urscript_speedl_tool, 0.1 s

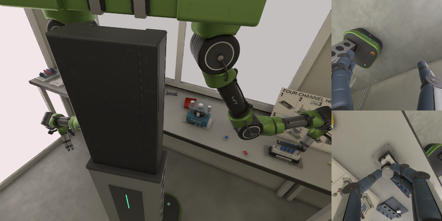R 752 690 598, -2 100 -2, -85 -2 -53, 16, tips 0 -17 145, 12 16 146, -12 16 146. L -589 899 774, 23 97 -8, -30 15 94, 126, tips 0 75 145, 12 -74 147, -12 -74 147. Base. Camera 1663, 2 63 78, 100 -4 0

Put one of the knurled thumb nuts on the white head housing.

speedl(in_tool([0.000, 0.000, 0.009, -0.07, 0.03, -1.69]), a=5) # right
rq_move(220) # right
set_thumb([0.000, -0.012, 0.000]) # right
set_index([0.000, 0.022, 0.000]) # right
set_middle([0.000, 0.022, 0.000]) # right
speedl(in_tool([0.000, 0.000, 0.000, 0.00, 0.00, 0.00]), a=5) # left
rq_move(0) # left
set_thumb([0.000, 0.000, 0.000]) # left
set_index([0.000, 0.000, 0.000]) # left
set_middle([0.000, 0.000, 0.000]) # left
set_base([0.000, 0.000, 0.00])
